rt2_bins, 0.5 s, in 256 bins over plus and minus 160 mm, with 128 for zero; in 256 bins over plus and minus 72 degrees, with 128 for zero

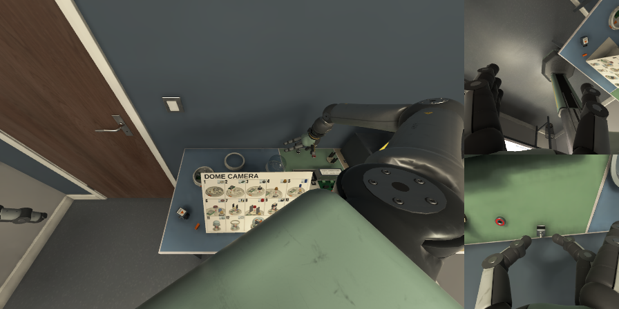R 411 -700 73, 19 -14 -97, 56 83 -1, 33, tips 0 -26 145, 23 102 129, 0 25 147, -23 102 129. L 381 299 467, 0 0 -100, 0 -100 0, 126, tips 0 76 145, 23 -74 147, 0 -74 147, -23 -74 147. Base. Camera 118 -41 758, 53 -32 -78, -52 -86 0

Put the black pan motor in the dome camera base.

0 140 118 118 127 128 129 188 128 128 128 128 128 128 128 128 128 128 128 128 128 128 128 128 128 128 0 128 128 128 128 128 128 128 128 128 128 128 128 128 128 128
